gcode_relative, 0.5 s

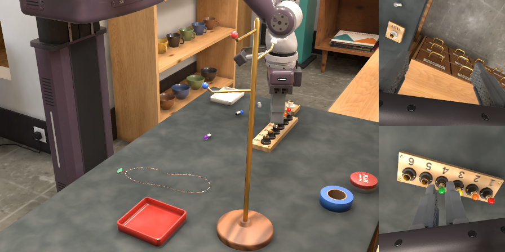R 611 -134 56, 1 0 -100, -44 90 0, 15. L 528 150 202, 0 -1 -100, -28 96 -1, 94. Camera 945 -1073 526, -46 76 -45, 86 51 -1

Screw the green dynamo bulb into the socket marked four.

T1 G91 G1 X0.6 Y0.8 Z-0.1 A-0.4 B0.3 C64.6 S15.5
